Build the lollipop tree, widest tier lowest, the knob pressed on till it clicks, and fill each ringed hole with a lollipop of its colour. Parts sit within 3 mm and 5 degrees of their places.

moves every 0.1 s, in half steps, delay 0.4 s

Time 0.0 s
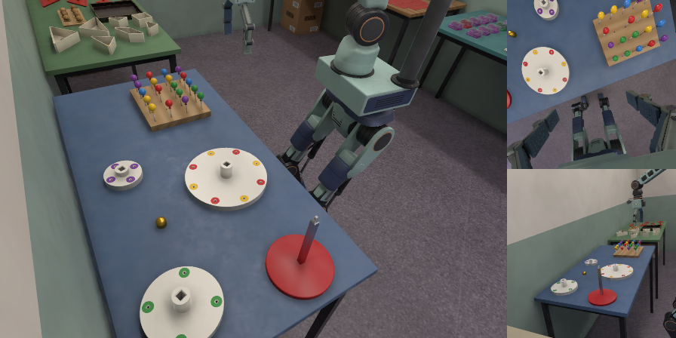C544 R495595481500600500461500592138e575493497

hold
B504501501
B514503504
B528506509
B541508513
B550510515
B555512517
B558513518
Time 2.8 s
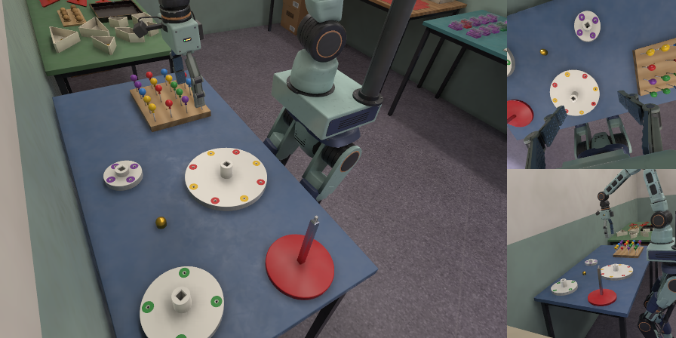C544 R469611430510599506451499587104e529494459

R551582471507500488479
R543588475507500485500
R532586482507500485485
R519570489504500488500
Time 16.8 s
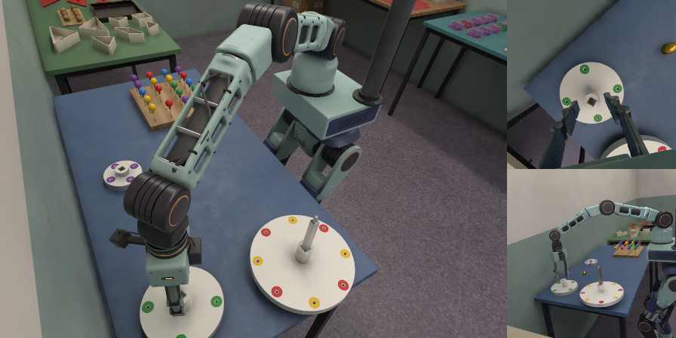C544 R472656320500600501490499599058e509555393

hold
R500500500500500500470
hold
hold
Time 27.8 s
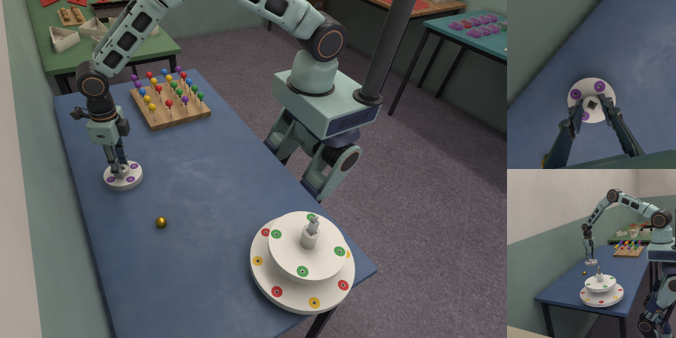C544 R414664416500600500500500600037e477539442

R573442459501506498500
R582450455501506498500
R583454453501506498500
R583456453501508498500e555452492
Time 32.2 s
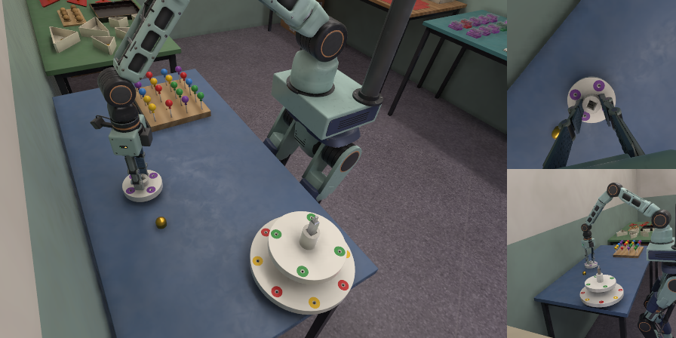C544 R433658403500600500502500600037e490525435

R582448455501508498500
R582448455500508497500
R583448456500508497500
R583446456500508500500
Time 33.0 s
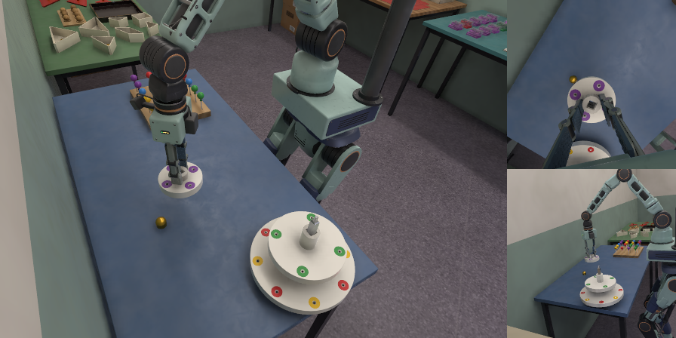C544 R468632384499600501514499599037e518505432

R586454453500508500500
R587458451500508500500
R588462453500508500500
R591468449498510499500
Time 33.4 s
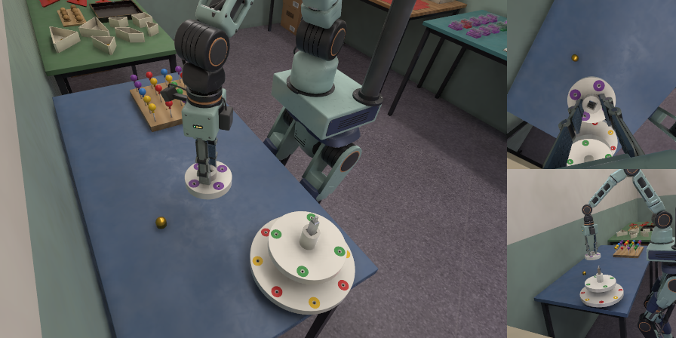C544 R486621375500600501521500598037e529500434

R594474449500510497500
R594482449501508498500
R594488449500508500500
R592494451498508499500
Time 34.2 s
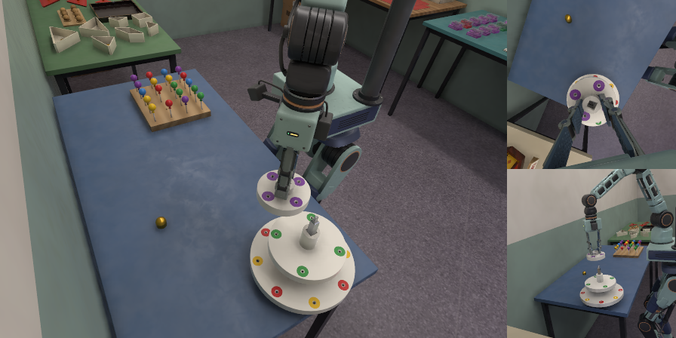C544 R527608353499600501534499594037e543500429

R504506498498502499500
hold
hold
hold
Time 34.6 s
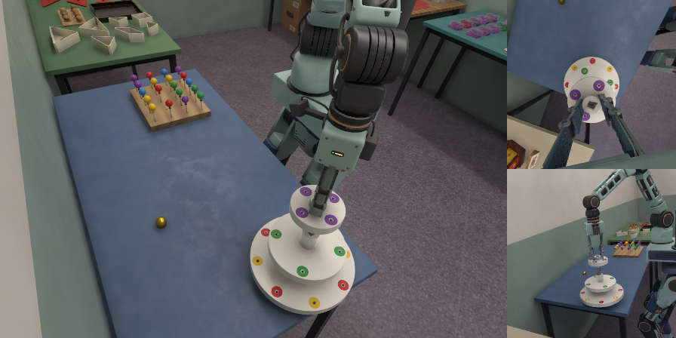C544 R539612347499600501538499593037e545502424

hold
hold
R498500499
hold
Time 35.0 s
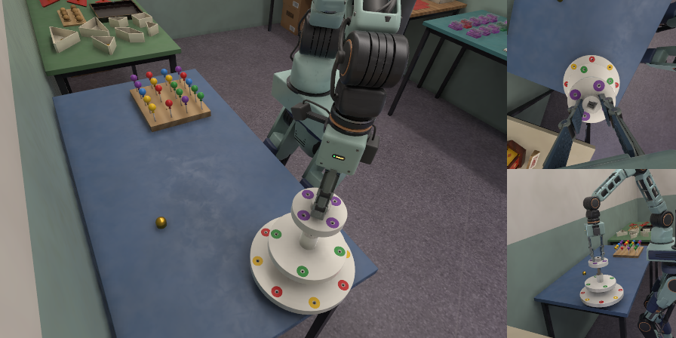C544 R539612346500600500538500592037e545502425

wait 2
R502514501
R502530501
R502532501
R500526500
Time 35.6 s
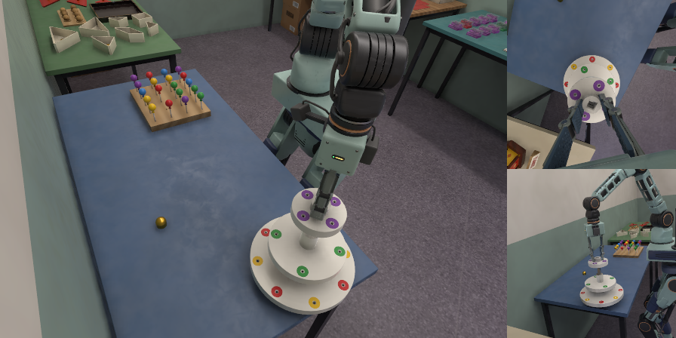C544 R539612346500600501538500592037e545502424

R500522500
R500526500
R500528500
R500528500
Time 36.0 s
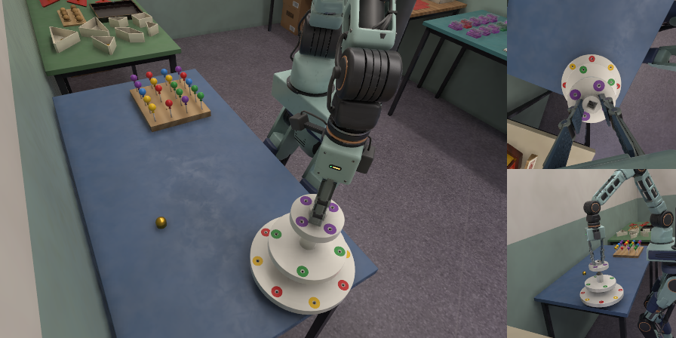C544 R539618347500600501538500592037e545503422

R500524500
R500520500
hold
R500502500
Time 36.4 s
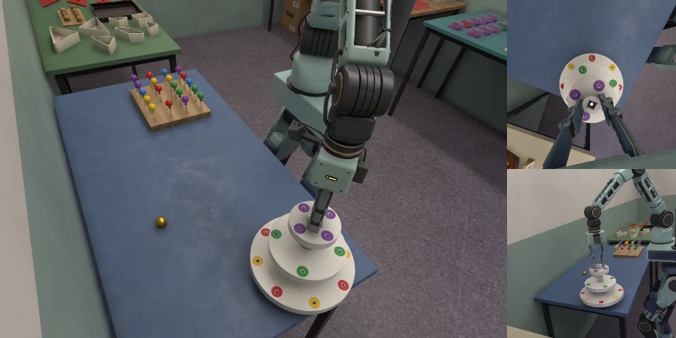C544 R539624347500600501538499592037e544505419

hold
hold
R500504500500500500521
hold
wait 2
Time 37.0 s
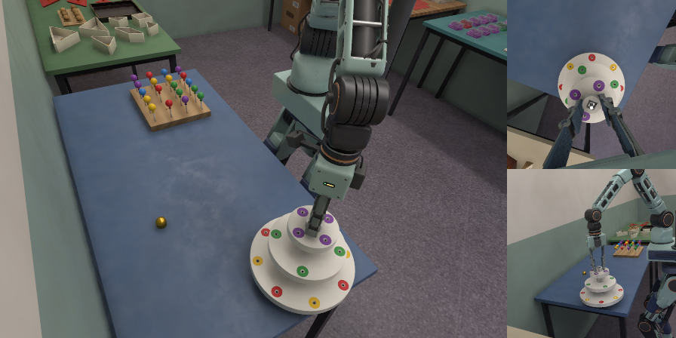C544 R539627347500600501538500592037e544506418

hold
hold
R498488499
R498464499
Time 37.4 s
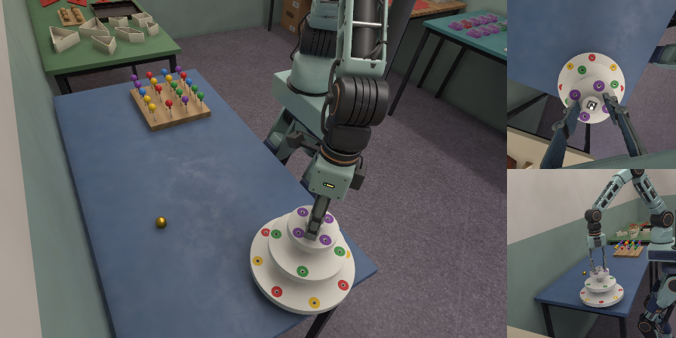C544 R539627347500600501538500592058e544506418

R488452503500496500500
R469454511500490500500
R444478519500488500497
R422508525500490500500
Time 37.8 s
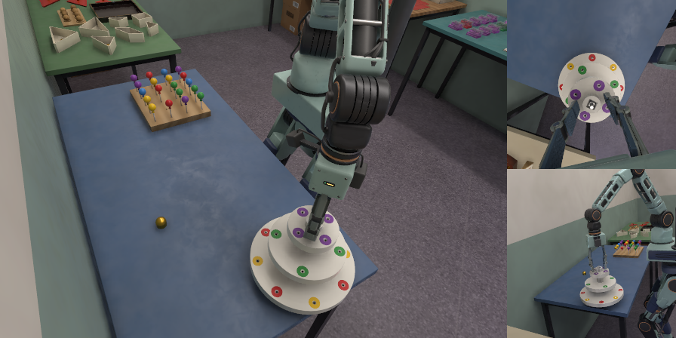C544 R539624346500600501538500592058e544505419

R411530529501490498500
R405540530500490500500
R408542529500490500500e452512496
R412542527500490500500e451516494
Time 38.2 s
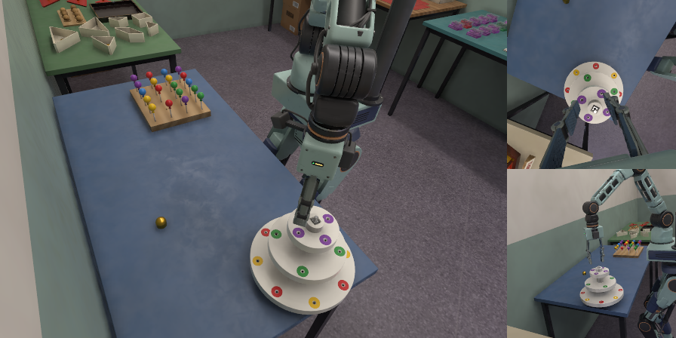C544 R527619350500600500531500595055e541503424

R409544528500490500497e452520493
R408544529500490503500e452522493
R409542528500490503496
R411542529500490500500
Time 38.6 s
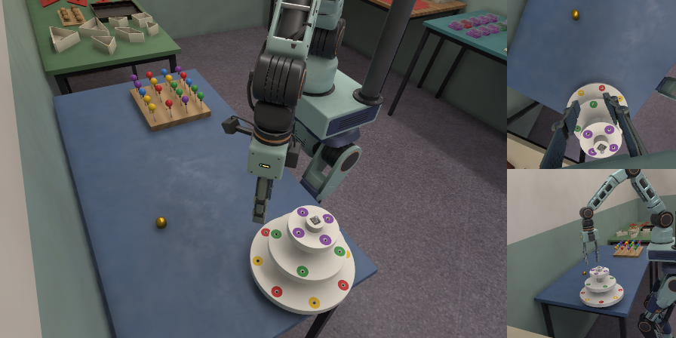C544 R507628356501600500523499597055e530505423

R408544529500490500500
R409542528499490502500
R411542529499490502500
R411542529499490502500
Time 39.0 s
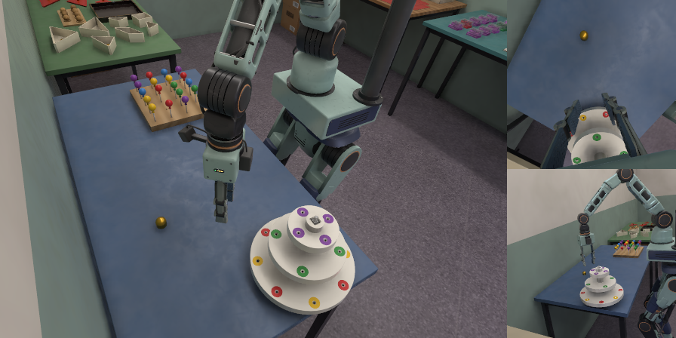C544 R487637363501600501516499599050e519511422

R412542527499490502497
R415542527500490500500
R429536523502492501500
R445526518500494503500
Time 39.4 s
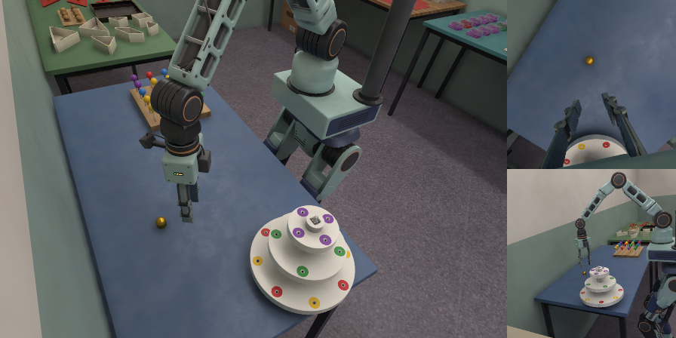C544 R467647369501600500508499600050e506519422

R469514511499496502500
hold
hold
hold
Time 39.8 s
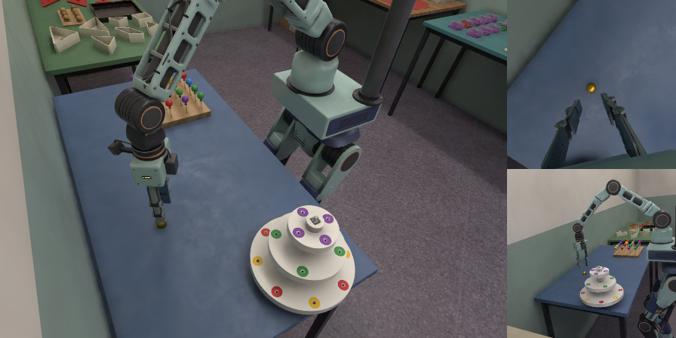C544 R451655374501600501501499600047e496527422

hold
R498514499
R498530499
R498540499
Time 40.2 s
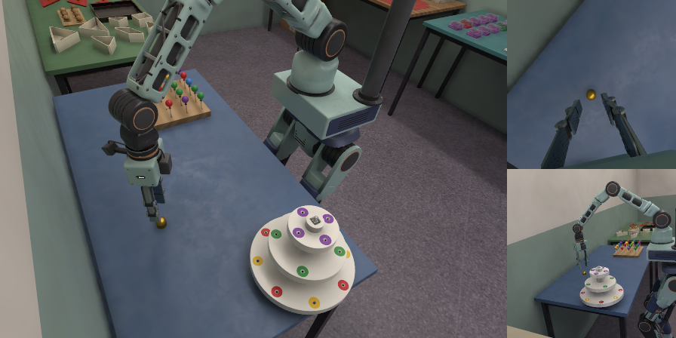C544 R450655375500600501501499600047e495528423

R500538500
R500534500
R500528500
R500514500
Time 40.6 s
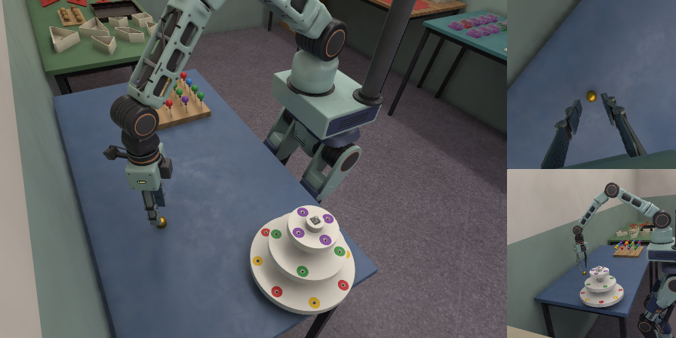C544 R449661375500600501501499600047e494531421

hold
hold
R500500500499500502460
R500500500500500500460
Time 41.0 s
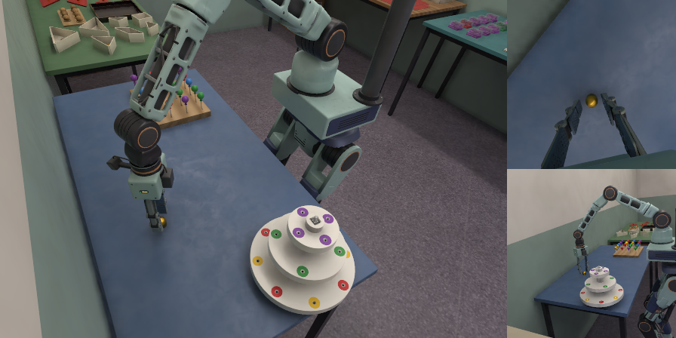C544 R449667374500600501501499600047e492534419

R499500502500500500460
R500500500500500500463
hold
R500500500
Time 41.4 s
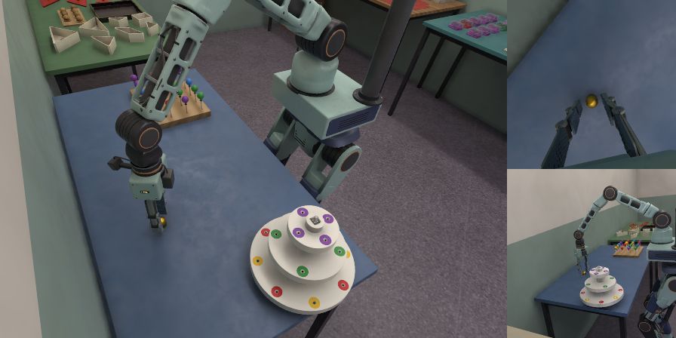C544 R449666375500600500501500600037e492534419

R500496500
R501476498
R507454498
R530436491
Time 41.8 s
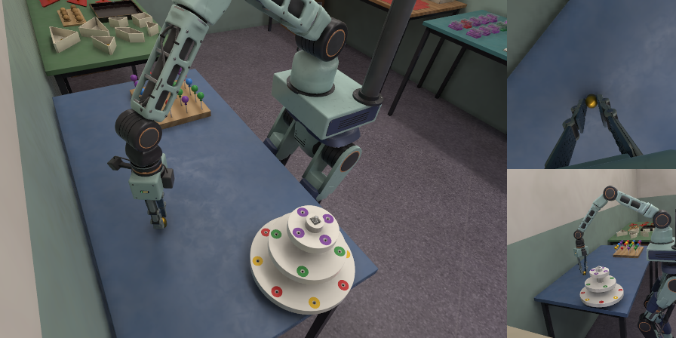C544 R449666375500600500501500600025e492534419

R556428483
R574428477
R581434475
R584438475
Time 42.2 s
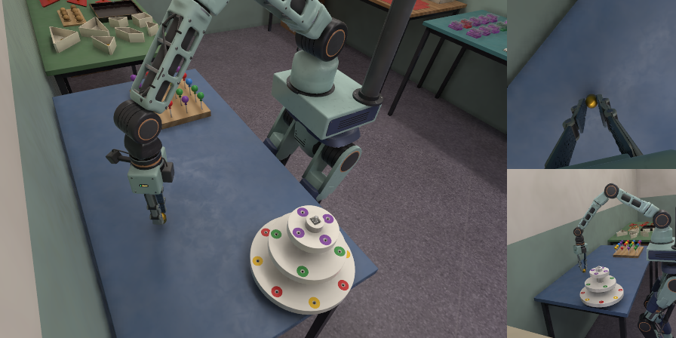C544 R452658374500600500501500600025e496528421

R585436473
R582438473
R584438472
R584438472
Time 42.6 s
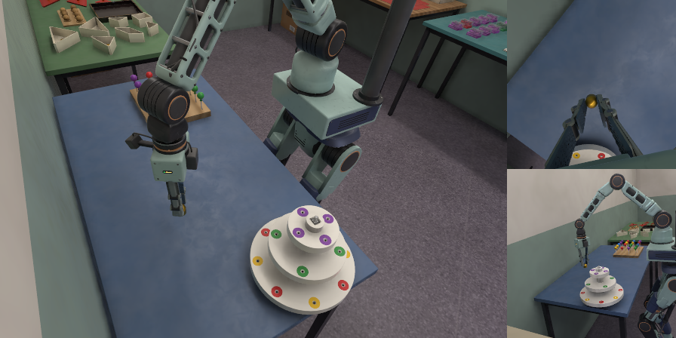C544 R469642368499600500501500600025e509515423

R585438473
R587440474
R585446473
R590452469
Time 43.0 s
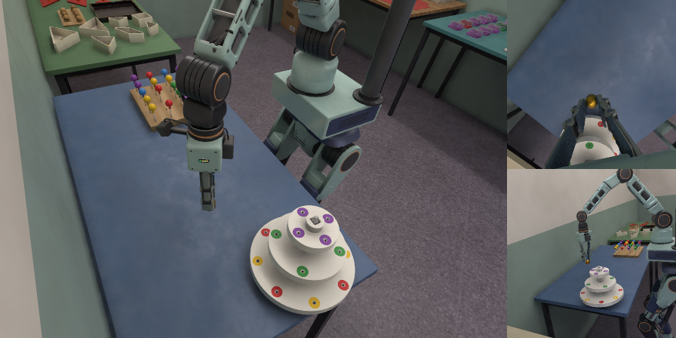C544 R488629362499600500501500600025e522507426

R596458469
R598464470
R596474469
R597486467
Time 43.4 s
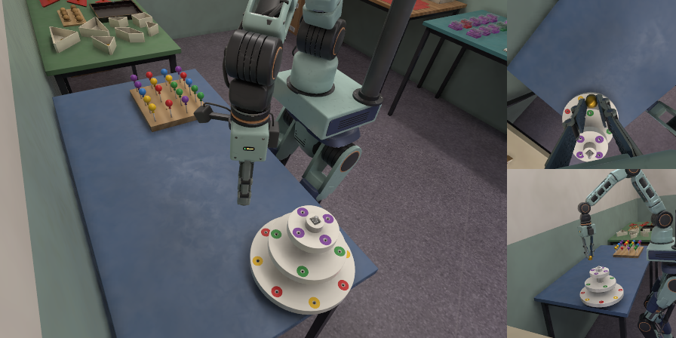C544 R507616356499600500501500600025e532502428

R591500472
R565514480
R536522487
R515516494
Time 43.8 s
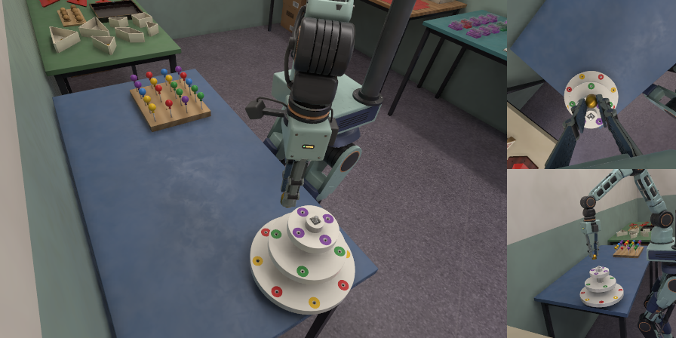C544 R529610350499600500501500600025e540501427

hold
hold
hold
R498512499
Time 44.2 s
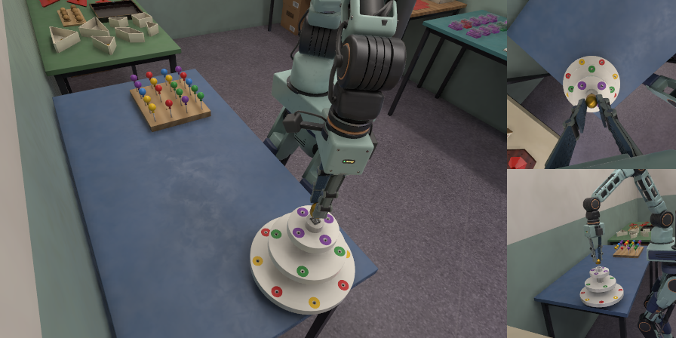C544 R539614346500600500501500600025e542502424

R498522499
R500526500e490508490
R500522500
R500520500
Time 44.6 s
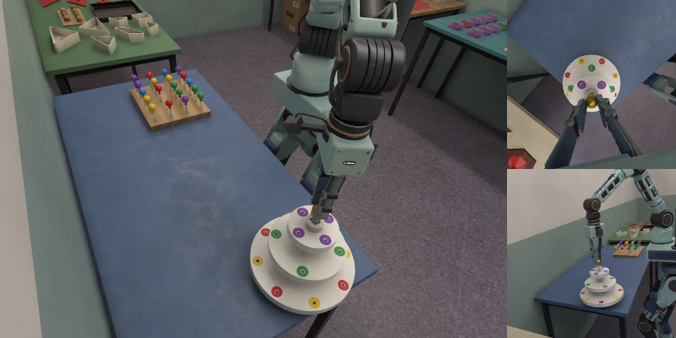C544 R539615346500600500501500600025e542503424

R500520500
R500530500
R500536500
R500536500
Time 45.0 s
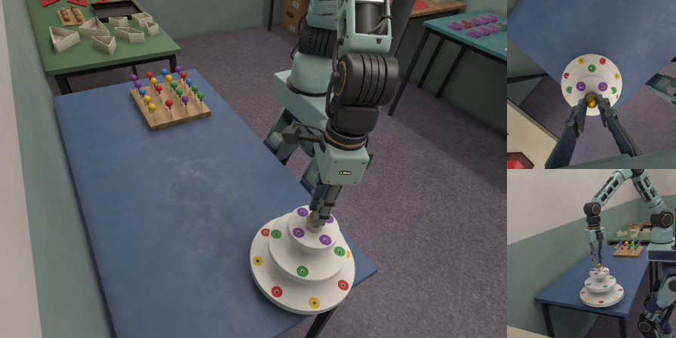C544 R539619346500600500501500600025e540504422

hold
hold
R500518500
R500502500
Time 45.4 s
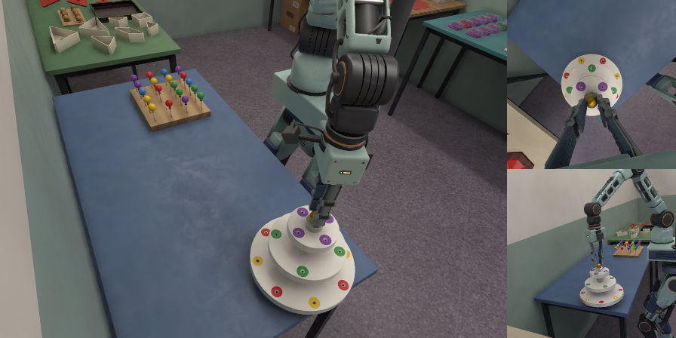C544 R539619346500600500501500600025e540504421

R500496500
R500494500
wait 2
R500494500500500500515
hold
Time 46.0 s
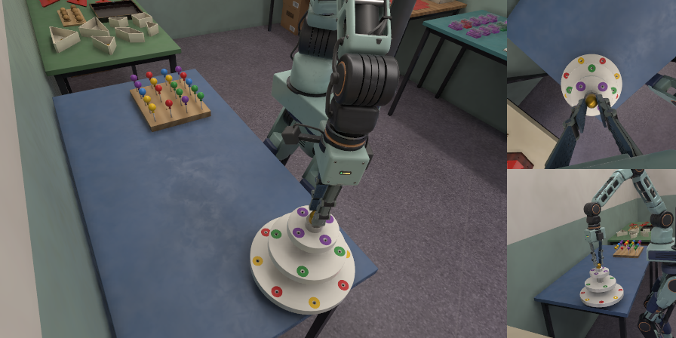C544 R539619346500600500501500600025e541504422

hold
hold
R499490502
R498468503
R485460519500502500500
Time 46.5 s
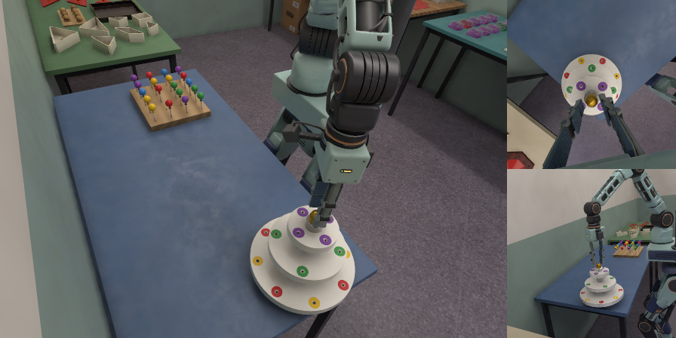C544 R539618346500600500501500600040e541504422

R467466548
R451478571500504500500
R443490582
R440498585502504501500
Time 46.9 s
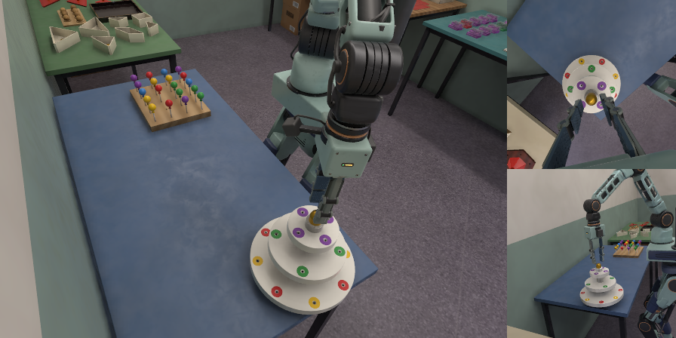C544 R537612348500600500501500600040e541501426

R438502588503504500500
R441502588501504498500
R437504590502504501500
R439504587502504501500
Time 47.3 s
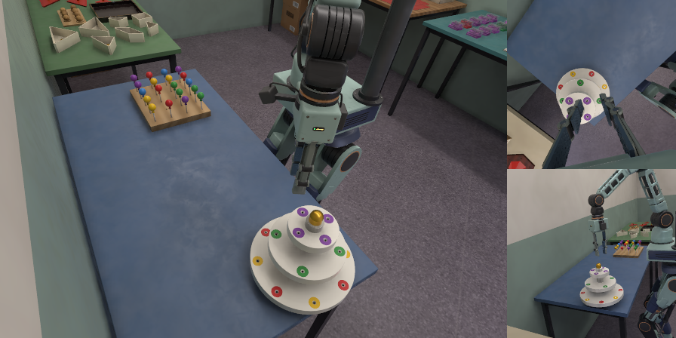C544 R525610365499600500504500600040e542496440

R441506588
R439510587502504501500
R438512588502504501500
R439514587502504501500
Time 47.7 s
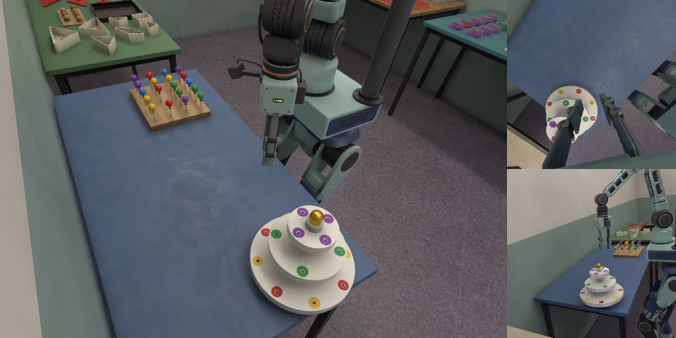C544 R512610385500600500507500600040e544492452

R440516585502504501500
R440518585
R440520585502504501500
R439522587
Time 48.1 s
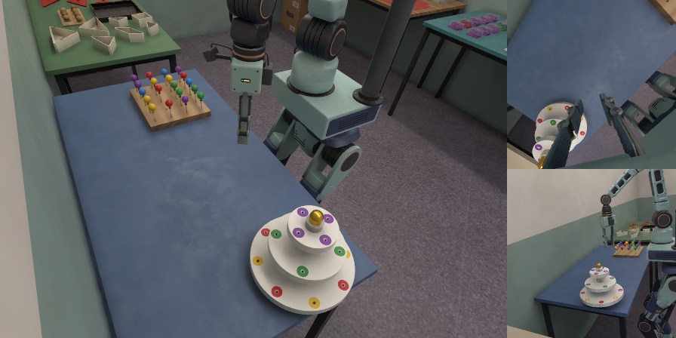C544 R498613404500600500510500600040e545491459

R441522588502504501500
R439524587502504501500
R439524587502504501500
R439524587502504501500
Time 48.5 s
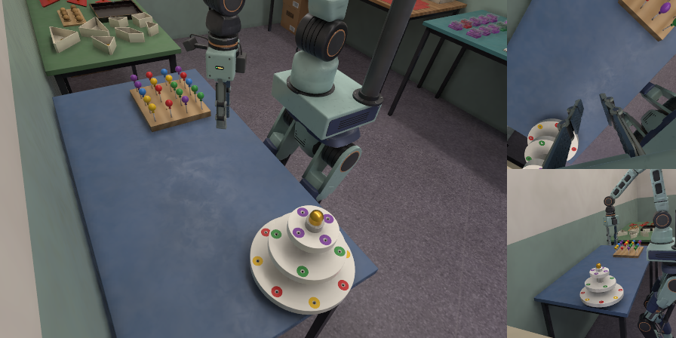C544 R483618426500600499512501599040e542491460

R439522587502504501500
R439522587502504501500
R440524585502504501500
R440524585502504501500
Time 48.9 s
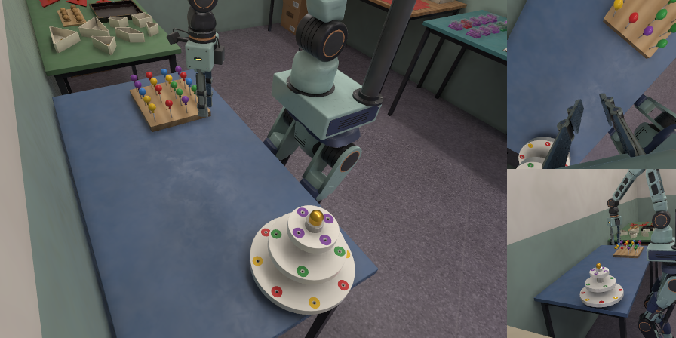C544 R472622443500600499515501599040e534493460

R440522585
R440522585502504501500
R439524587
R440524585502504501500
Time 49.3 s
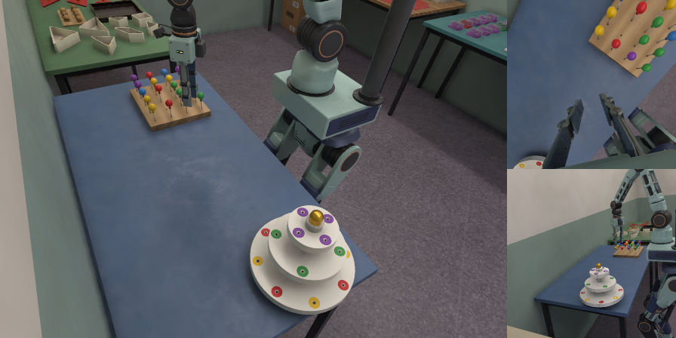C544 R458627462501600500518500598040e521497460

R442522587502504501500
R440522585502504501500
R440524585500504503500
R441524584500504503500
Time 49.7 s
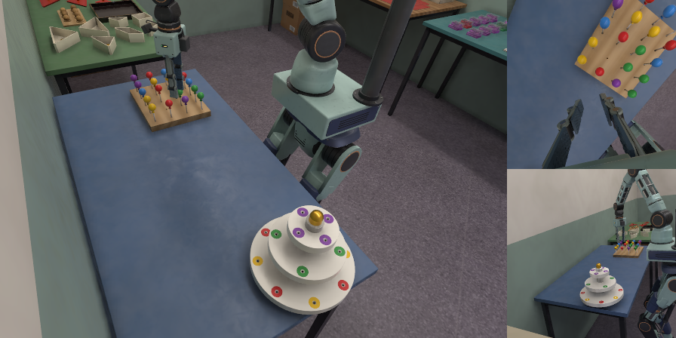C544 R445633481501600500520500598040e507503464

R443520582502504501500
R451518571
R465514551502502501500
R479508529
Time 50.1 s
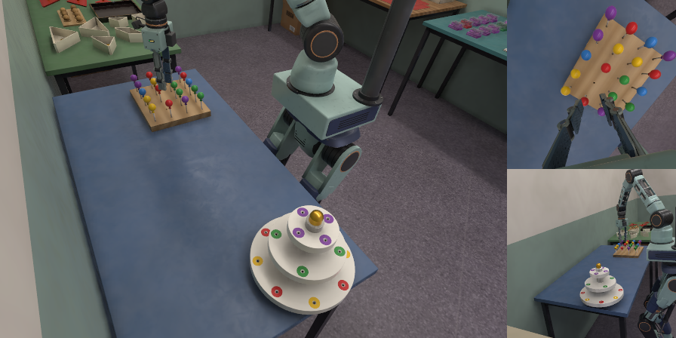C544 R432638500501600500523500597040e494512472

R491502511
hold
hold
hold
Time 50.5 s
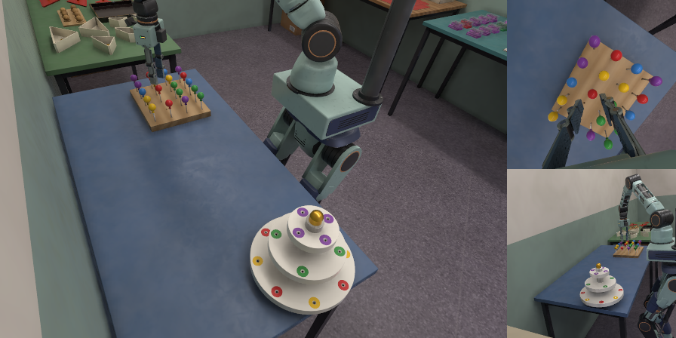C544 R423641512501600500525500597040e487520478

R500516500
R500530500
R500540500
R501538498
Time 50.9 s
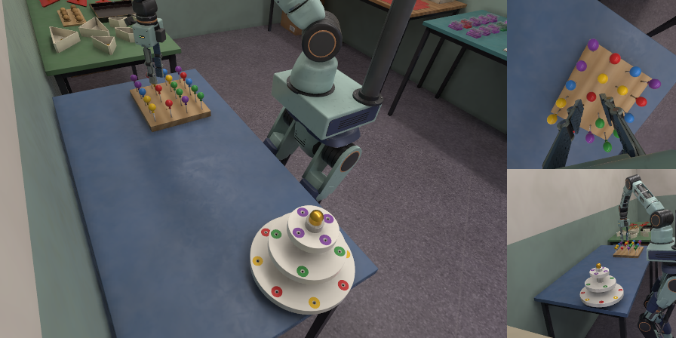C544 R423641512501600501525499597040e487520478

R501534498
R498526499
R500516500
hold
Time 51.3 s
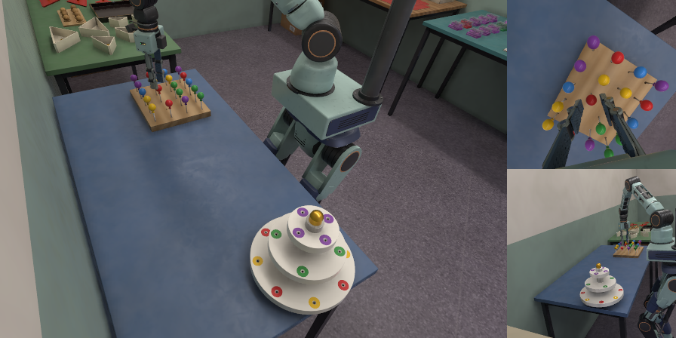C544 R423649512501600501525499597040e484524479

hold
R500498500499500502481
hold
hold
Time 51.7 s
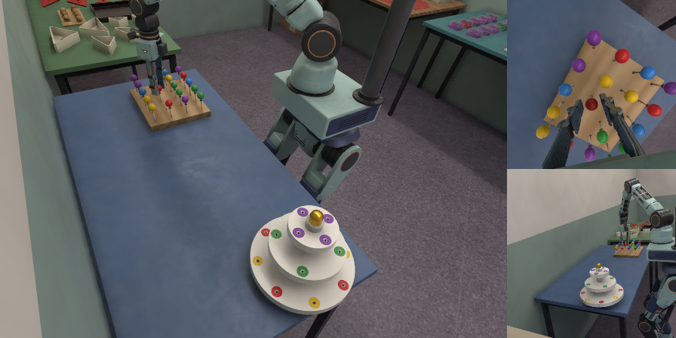C544 R424652512501600501525499597040e483525480

hold
R498496499
R498476499
R500452500500500500496
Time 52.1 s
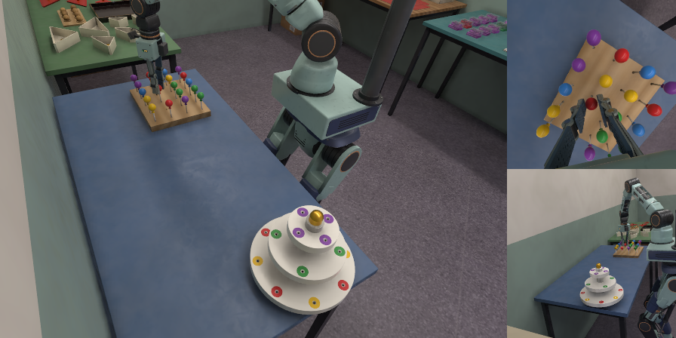C544 R424652512500600500525500597024e483525480

R502428497500502500500
R506410489500504500500
R517408472500504500500
R529414457501504498500
